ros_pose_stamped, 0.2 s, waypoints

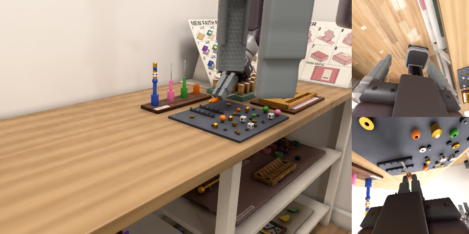R 308 -406 63, 56 43 -71, -61 79 0, 11. L 470 197 254, 0 0 -100, 0 -100 0, 94. Base. Camera 576 457 303, -15 -93 -33, -99 15 3
right_pose: {position: {x: 0.3080, y: -0.4061, z: 0.0632}, orientation: {x: -0.295, y: 0.876, z: 0.124, w: 0.361}}
right_gripper: {position: 0.0106}
left_pose: {position: {x: 0.4698, y: 0.1973, z: 0.2542}, orientation: {x: -1.000, y: 0.000, z: 0.001, w: 0.001}}
left_gripper: {position: 0.0940}
base: {forward: 0.0000, left: 0.0000, turn_left: 0.000}

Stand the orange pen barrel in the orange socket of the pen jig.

right_pose: {position: {x: 0.3079, y: -0.4118, z: 0.0772}, orientation: {x: -0.342, y: 0.867, z: 0.138, w: 0.336}}
right_gripper: {position: 0.0078}
left_pose: {position: {x: 0.4698, y: 0.1974, z: 0.2542}, orientation: {x: -1.000, y: 0.000, z: 0.001, w: 0.000}}
base: {forward: 0.0003, left: 0.0003, turn_left: 0.001}
